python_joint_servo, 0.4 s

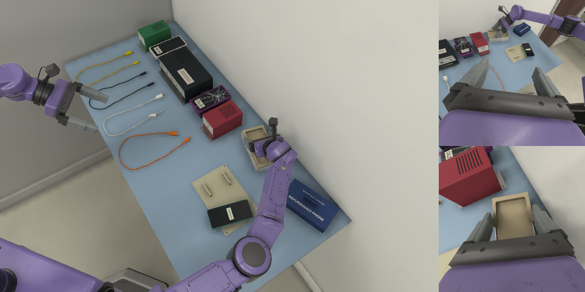R joints 71 43 106 48 100 53 -65, 749 -337 50, 60 46 -66, 61 -79 0, 83. L joints 164 31 19 111 46 -49 102, 500 76 320, 22 -84 -50, -97 -26 1, 94. Torso joints 681. Base. Camera 108 -416 1023, 49 18 -85, 34 -94 0
right.servo_j([1.248, 0.756, 1.850, 0.841, 1.738, 0.928, -1.126])
right.gripper.move(0.083)
left.servo_j([2.863, 0.541, 0.328, 1.937, 0.801, -0.852, 1.772])
left.gripper.move(0.094)
torso.move(0.681)
base.move(0.000, 0.000, 0.000)

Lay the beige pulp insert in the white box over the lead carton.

right.servo_j([1.253, 0.756, 1.849, 0.841, 1.736, 0.933, -1.124])
right.gripper.move(0.094)
